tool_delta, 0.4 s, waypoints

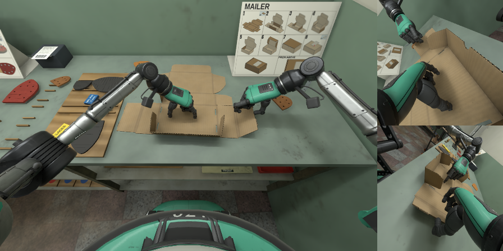R 219 428 339, -8 100 1, -100 -8 5, 29, tips 16 17 106, 16 78 107, 6 43 74, -10 41 66, -21 39 60. L -22 464 356, 1 100 1, -100 1 7, 60, tips 15 6 124, 15 -95 125, 6 -44 73, -9 -41 64, -21 -39 58. Base. Head 0 50. Camera 479, 0 83 55, 100 0 0

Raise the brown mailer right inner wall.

R498533491499501500499t499500499i500500500m500500500l500500500 L500503518498501500496t499496501i500499500m500500500r500500500l500500500 B500500500 E500500
